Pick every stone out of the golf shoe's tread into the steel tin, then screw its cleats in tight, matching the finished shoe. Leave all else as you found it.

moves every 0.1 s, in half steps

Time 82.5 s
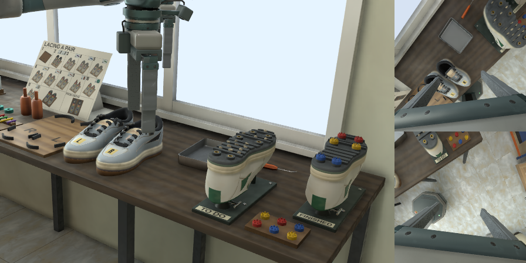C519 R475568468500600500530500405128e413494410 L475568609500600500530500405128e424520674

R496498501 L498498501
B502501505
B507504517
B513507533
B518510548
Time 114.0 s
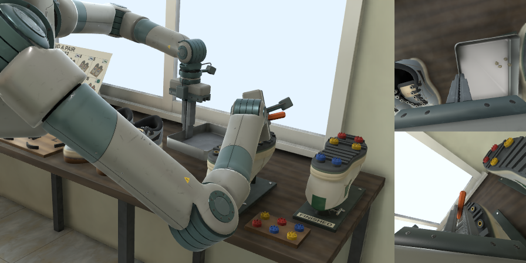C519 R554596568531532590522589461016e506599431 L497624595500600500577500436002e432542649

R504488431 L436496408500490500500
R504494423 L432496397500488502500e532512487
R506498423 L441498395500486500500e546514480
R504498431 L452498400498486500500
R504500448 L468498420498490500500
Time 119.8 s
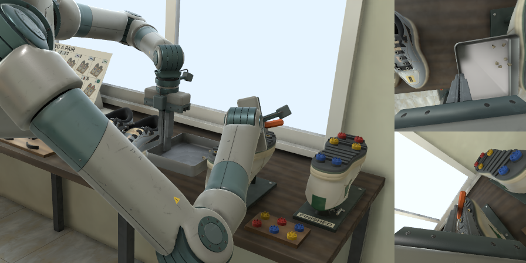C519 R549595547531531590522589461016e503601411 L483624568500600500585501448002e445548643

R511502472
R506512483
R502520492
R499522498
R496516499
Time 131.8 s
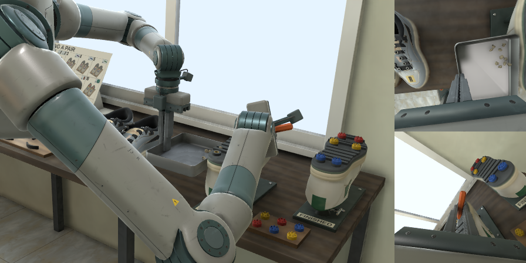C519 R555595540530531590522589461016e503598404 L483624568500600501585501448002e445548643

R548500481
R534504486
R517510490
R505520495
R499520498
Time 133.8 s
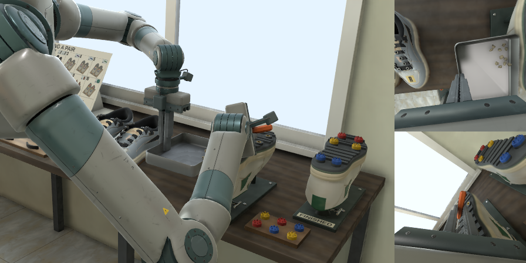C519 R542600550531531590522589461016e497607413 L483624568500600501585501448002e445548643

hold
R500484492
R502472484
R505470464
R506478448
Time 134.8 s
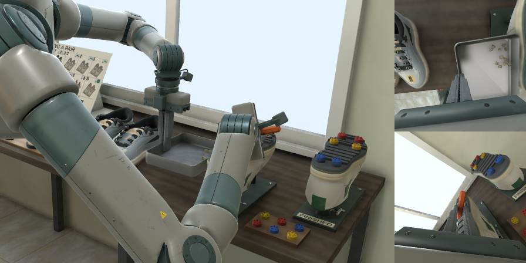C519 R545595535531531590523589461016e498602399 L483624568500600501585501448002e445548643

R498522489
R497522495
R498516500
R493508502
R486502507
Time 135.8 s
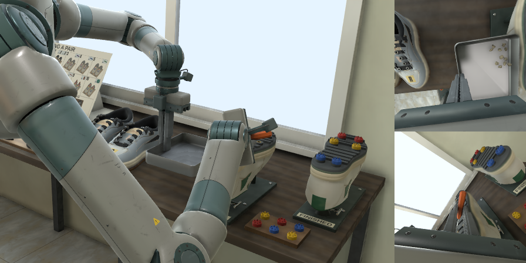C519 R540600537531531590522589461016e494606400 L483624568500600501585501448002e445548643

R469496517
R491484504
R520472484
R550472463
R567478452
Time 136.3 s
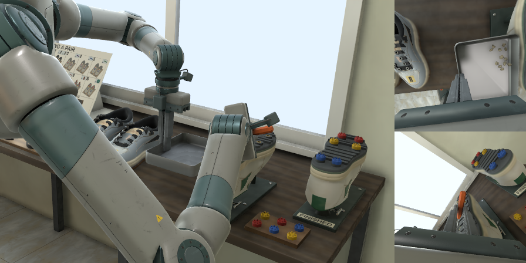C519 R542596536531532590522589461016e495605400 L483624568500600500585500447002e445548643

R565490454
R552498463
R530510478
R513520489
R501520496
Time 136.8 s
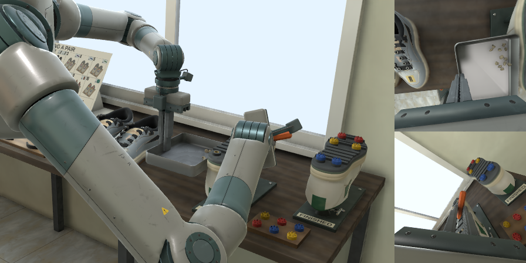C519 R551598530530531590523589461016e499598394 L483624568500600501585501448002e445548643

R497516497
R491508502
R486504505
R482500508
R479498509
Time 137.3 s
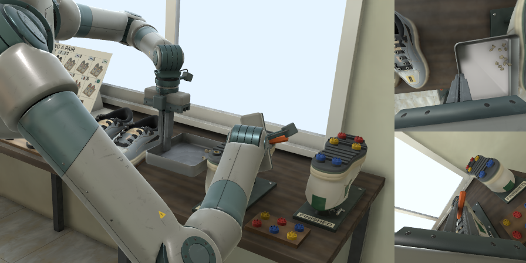C519 R549600531531531590522589461016e497600394 L483624568500600501585501448002e445548643

R474496514
R467498519
R459498523
R454498528
R449498531
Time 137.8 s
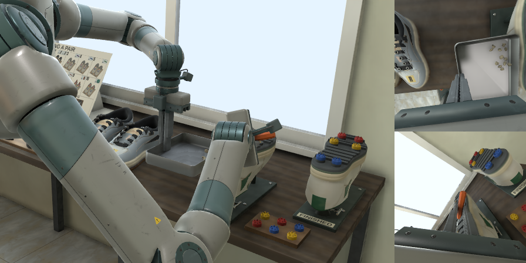C519 R541600537531531590523589461016e495605399 L483624568500600501585501448002e445548643

R452498530
R465498518
hold
hold
hold
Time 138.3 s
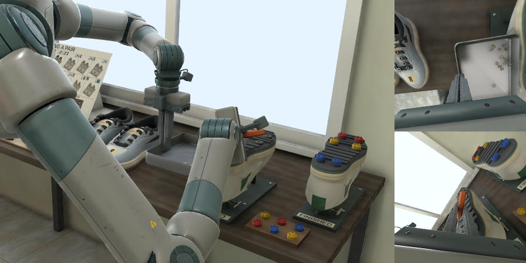C519 R535600540531531590522589461016e492609404 L483624568500600501585501448002e445548643

R499498498
R500496498
R511484490
R525472481
R547472466
R564478456
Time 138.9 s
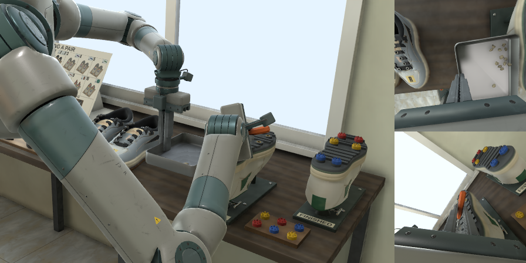C519 R540596538531531590523589461016e495605401 L483624568500600501585500447002e445548643

R574488448
R577494446
R562498455
R545502466
R523512481
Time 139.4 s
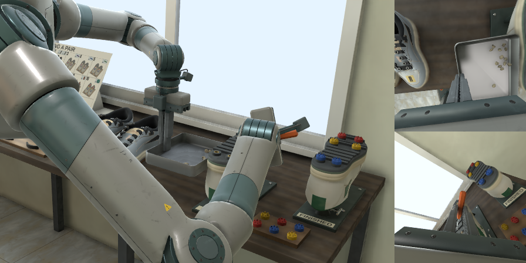C519 R554595528530531590522589461016e501595392 L483624568500600501585501448002e445548643

R508520492
R500522498
R496516499
R491508502
R486502505
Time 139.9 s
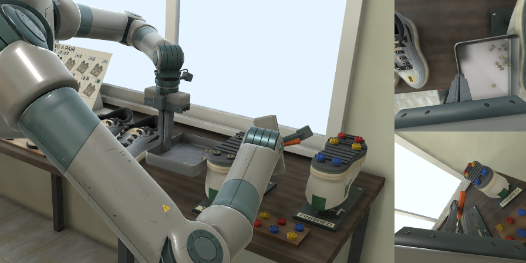C519 R556599527530531590523589461016e500596391 L483624568500600501585501448002e445548643

R481498510
R479498511
R472498514
R467498517
R459498523
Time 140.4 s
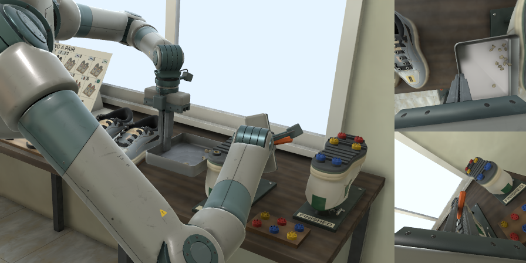C519 R551600530531531590522589461016e498599394 L483624568500600501585501448002e445548643

R452498530
R447498532
R447498532
R447498532
R450498529
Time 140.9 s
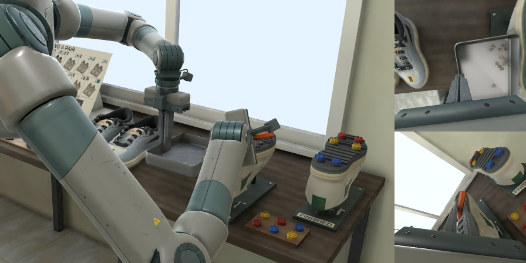C519 R541600537531531590523589461016e494607401 L483624568500600501585501447002e445548643

R464498520
R482498508
hold
hold
hold
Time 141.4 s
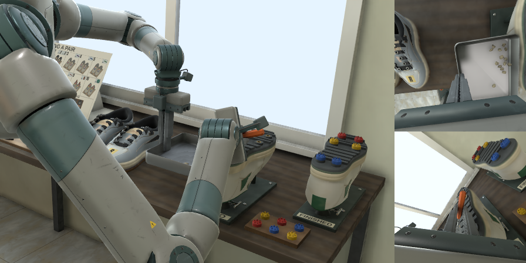C519 R535600540531531590522589461016e492609404 L483624568500600501585501448002e445548643

R499484498500504508500 L493498502
R499468494501508523500 L485498511
R509448480500518549500 L478498530
R522442460501528574500 L478496550
R542458430500540593500 L494496568
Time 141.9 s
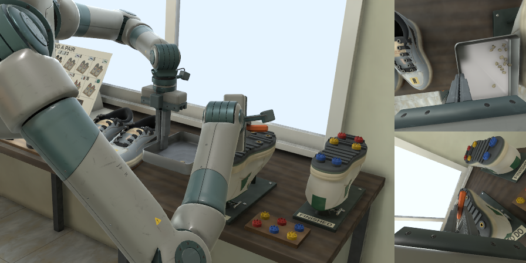C519 R537593537530539587494592461016e495608408 L480624573500600501584500446002e438547646

R558482405500548601500e525476500 L514496577500498500500
R568500387500556601500e519478490 L532498582
R572508380498562600500 L536496581500496498500
R575510378495568598500 L538496581
R572508380494572593500 L536496583
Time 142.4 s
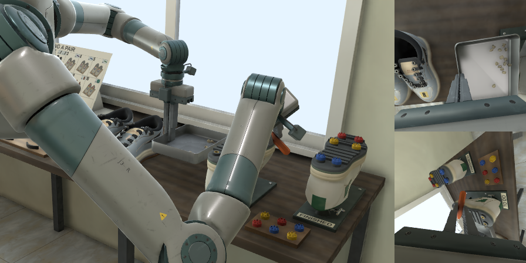C519 R551591516526559576424561478016e500602406 L485624590499600500585500448002e426543651

R572508380493578589500 L535496585e473486508
R572508380492582586500e531460499 L536496583500498498500e482484508
R573508378491586582500e536454496 L536496583
R571508377490590578500e542434471 L536498583
R573506378487594571500e544410447 L536500581500498498500
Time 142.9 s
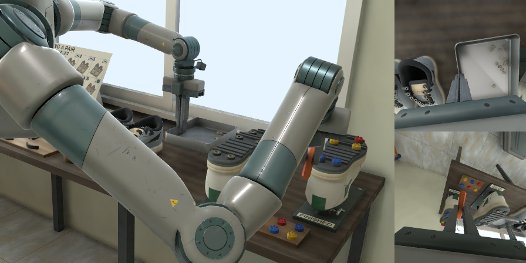C519 R569594487518581556409492541016e508591403 L494624611500600500586500449002e421540652

R573504376484598566500e543398442 L536506581
R571504375484602560500e539398450 L533520578
R571504377483604555500e537398459 L530536573500498498500
R571502377480606549500e534398471 L526552562500496498500
R571502377479608544500e533406490 L521564548
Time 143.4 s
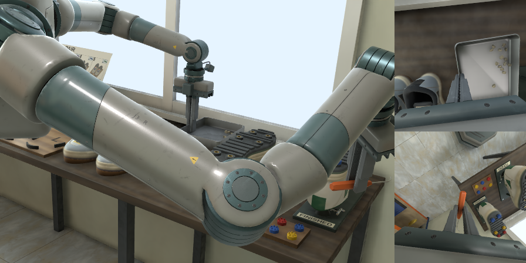C519 R586595459510594532477471593016e517568391 L502630629500600499587500450002e422542652

R569502377477610538500e534410504 L513576532
R568502379476610533500e532422522 L507580520503498497500
R565498382474606524500 L502574507
R558498395475596519500 L500562500
R545500416477576511500 L498544500
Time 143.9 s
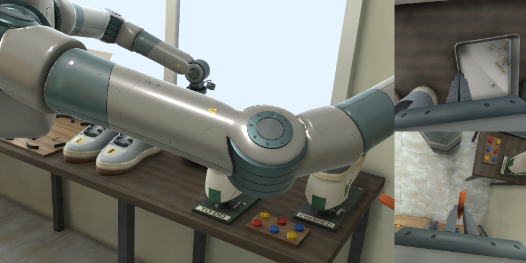C519 R601596433502600509560492580016e524551395 L504648634500600500588500452002e426548650

R533500440482554506500 L499528498
R516500467489530503500
R505498487 L499502498
hold
R498498500499500498500
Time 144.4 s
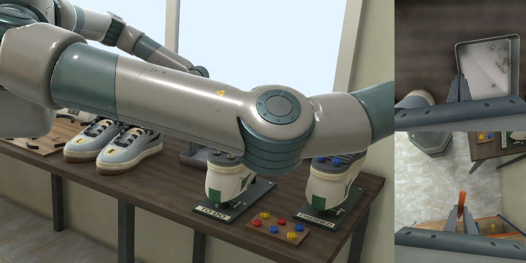C519 R606596425499600501578500562016e526546400 L504652634500600500587500452002e427550649

hold
hold
L499498498500500500526
hold
hold
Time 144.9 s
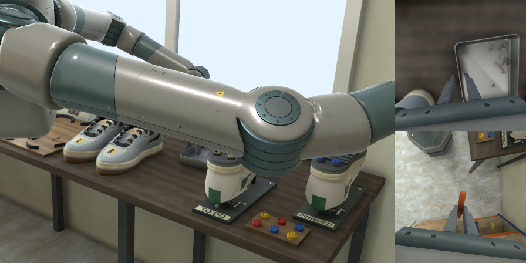C519 R606596425500600500578500562016e526547400 L504652633500600500587500452028e427550649

hold
L498496500
L498482500
R496498499 L497462497
L491432486
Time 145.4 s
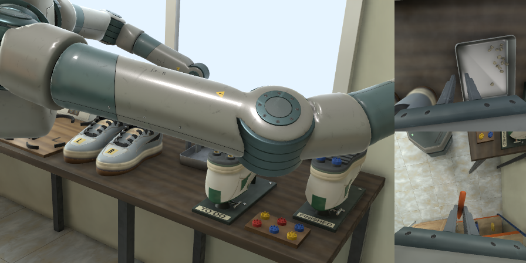C519 R606596425500600500578500562016e526547400 L504648633500600500588500452028e426549650

L484406472
L473394448
L461396431
L454402417
L451404412
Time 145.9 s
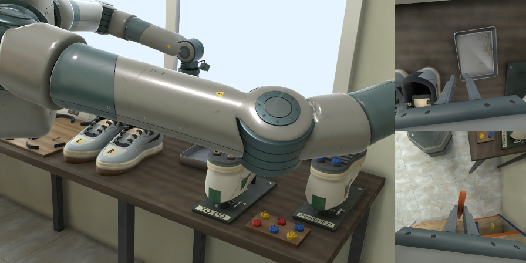C519 R606596425500600500578500562016e526547400 L497625620501600501587499452028e420541652

L449404412e493468504
L451404412
L452404410
L452406410497500503500
L453408415
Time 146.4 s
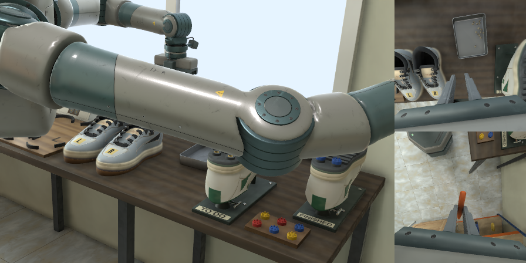C519 R606596425500600500578500562016e526547400 L486604600501600500588499452028e419535653

L457414422
L466432436
L474454455
L485474476
hold
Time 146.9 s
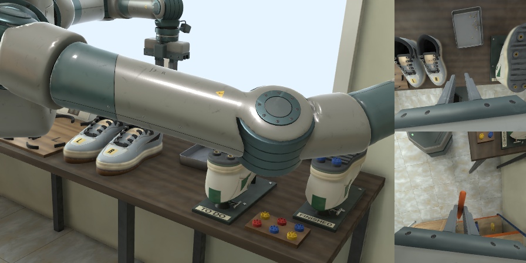C519 R606596425500600500578500562016e526547400 L481592590500600500588500452028e423531652

hold
L499498498
hold
hold
B500505503
B499514509
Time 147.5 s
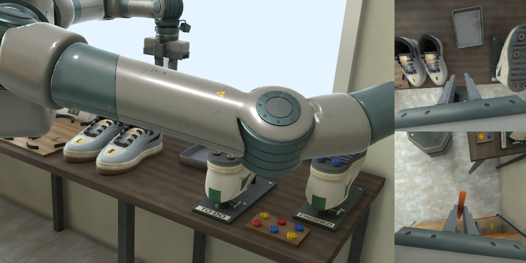C519 R606597427500600501578499563016e526547401 L480592590500600500588500452028e423531653

B499524516
B498534523
B498543529
B497550533
B496555537
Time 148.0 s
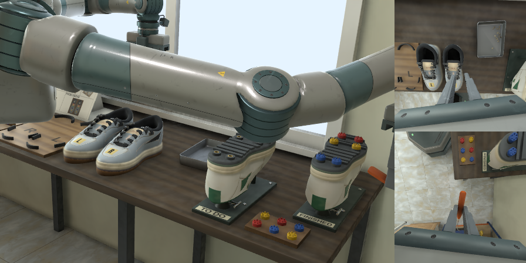C519 R605596466500600500572500570016e528546433 L464592617500600500592500460028e401531674

B496560541
B496564544
B495567546
B494567546
B495566545
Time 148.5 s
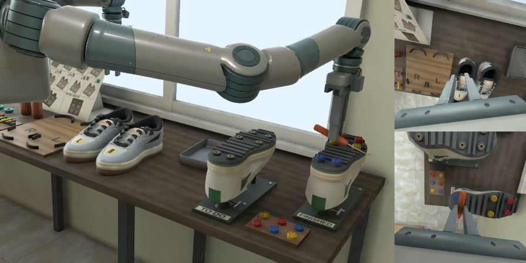C519 R592596542500600500558500582016e523547489 L425592665500600499598500478028e358531706

B496564544
B496560541
B496554537
R499500496502500500500 B497548532
B498540527
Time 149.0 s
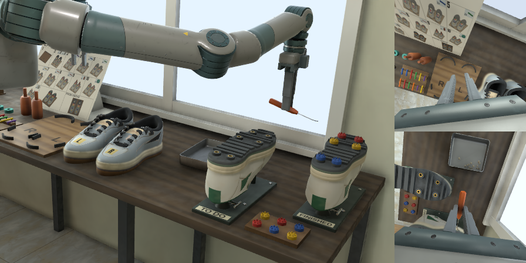C519 R572596598500600500546500589016e511547538 L390592696500600499600500492028e315531728

R501500494 B498531522
B499522516
B500512508
hold
hold
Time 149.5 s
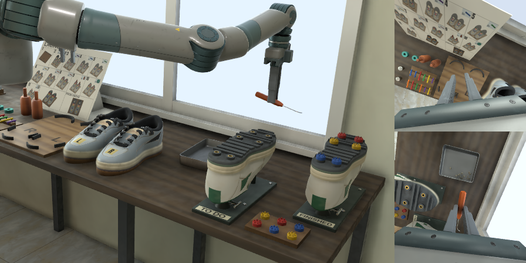C519 R566596613500600500542500591016e505546554 L380592703500600499600500496028e301530734

hold
hold
hold
hold
hold
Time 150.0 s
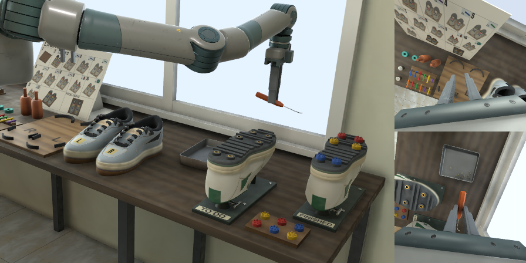C519 R565596613500600500542500591016e505546554 L380592703500600499600500496028e300531734

hold
R499512496500500498500
R499528498499500496500
R499558498496500493500
R500582498494500490500
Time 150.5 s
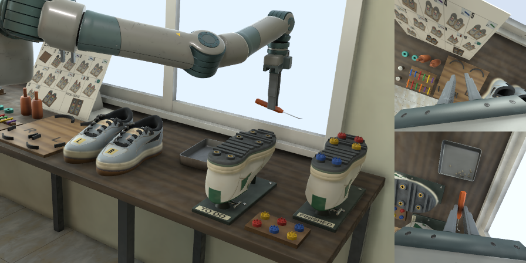C519 R566603612503600499542500591016e505549553 L380592703500600499600500496028e301531734

R500604498495500486500
R501616496494500484500
R501620496494500484500
R503620497494500484500
R503620497494500484500
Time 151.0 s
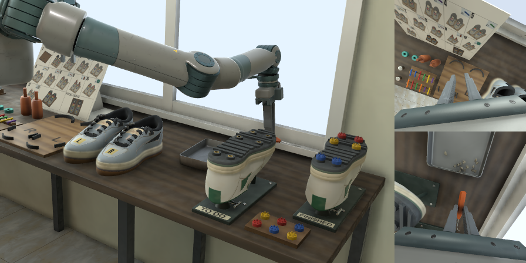C519 R567630612514599493542500591016e502563552 L380592703500600499600500496028e301531734

R500618498494500484500
R500606498496500485500
R501590496495500486500
R501562496
R499538498
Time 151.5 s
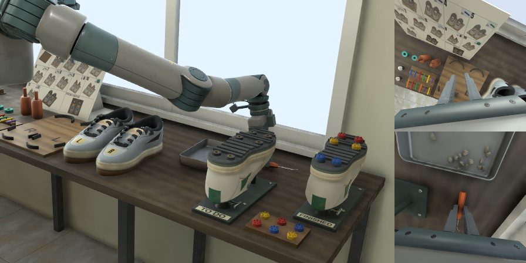C519 R567651612523597489542500591016e497573554 L380592703500600499600500496028e301531734

R499516498
hold
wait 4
R498498500
R498498501
hold
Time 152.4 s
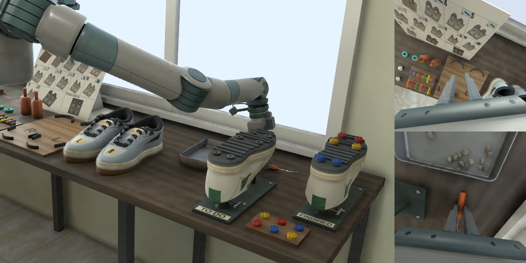C519 R567653612523597489542500591016e497574555 L380592703500600499600500496028e301531734

hold
hold
R499498498500500500515
hold
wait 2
R499494498
